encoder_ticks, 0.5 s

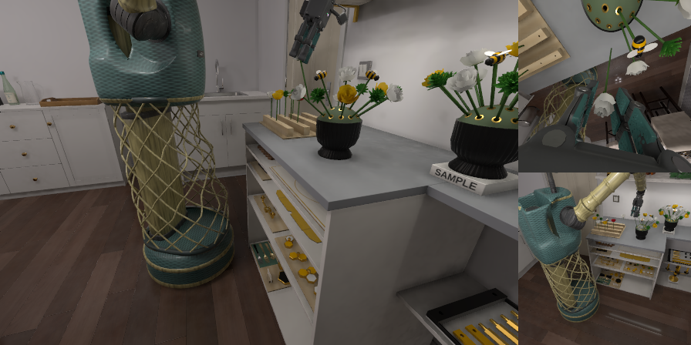R joints 140 28 23 101 142 75 39, 671 -280 1193, -37 -8 -93, -16 -98 15, 33. Torso joints 785. Base. Camera 734 -1091 1146, -22 89 -40, 97 23 -1
3636,2364,2305,3200,3666,2906,2494,33,785,0,0,2048

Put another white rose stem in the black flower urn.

3565,2310,2338,3065,3697,2948,2460,32,786,0,0,2048
